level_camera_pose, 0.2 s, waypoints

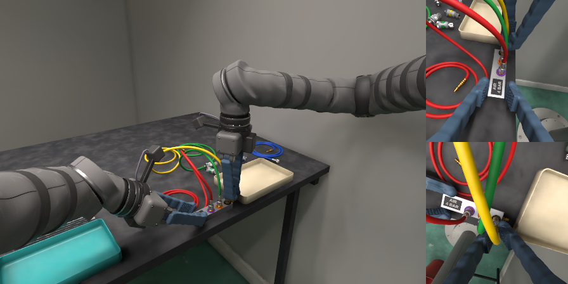R 49 347 516, 1 100 0, 40 -1 92, 6. L -37 372 466, 64 59 50, 61 0 -79, 27. Camera 396, 1 39 92, 100 -1 0
R512587379501600500540499592006 L491593366564559550561500421027

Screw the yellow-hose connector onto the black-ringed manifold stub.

R512587379500600500540500592000 L491593366564559549561500421017
